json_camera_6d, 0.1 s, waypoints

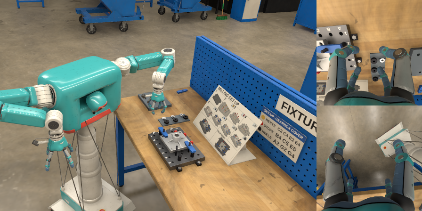R -444 241 1290, -7 84 53, 48 -44 76, 126, tips 0 -73 123, 72 0 123, 0 72 123, -72 0 123. L -11 26 1737, -7 85 52, -90 -27 33, 64, tips 0 39 123, 38 0 123, 0 -38 123, -38 0 123. Base. Camera 1079, 6 -85 -53
{"right": {"position": [-0.444, 0.241, 1.290], "rotation": [-0.872, -0.312, 0.377, 0.485, -0.438, 0.757], "gripper": 0.126, "thumb": [0.000, -0.073, 0.123], "index": [0.072, 0.000, 0.123], "middle": [0.000, 0.072, 0.123], "ring": [-0.072, 0.000, 0.123]}, "left": {"position": [-0.011, 0.026, 1.737], "rotation": [-0.420, 0.447, -0.790, -0.905, -0.274, 0.326], "gripper": 0.064, "thumb": [0.000, 0.039, 0.123], "index": [0.038, 0.000, 0.123], "middle": [0.000, -0.038, 0.123], "ring": [-0.038, 0.000, 0.123]}, "base": [0.000, 0.000, 0.000]}

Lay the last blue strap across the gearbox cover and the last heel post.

{"right": {"position": [-0.445, 0.242, 1.290], "rotation": [-0.871, -0.306, 0.386, 0.488, -0.437, 0.756], "gripper": 0.126, "thumb": [0.000, -0.073, 0.123], "index": [0.072, 0.000, 0.123], "middle": [0.000, 0.072, 0.123], "ring": [-0.072, 0.000, 0.123]}, "left": {"position": [0.039, -0.030, 1.832], "rotation": [-0.053, 0.520, -0.853, -0.996, -0.084, 0.011], "gripper": 0.064, "thumb": [0.000, 0.039, 0.123], "index": [0.038, 0.000, 0.123], "middle": [0.000, -0.039, 0.123], "ring": [-0.039, 0.000, 0.123]}, "base": [0.000, 0.000, 0.000]}
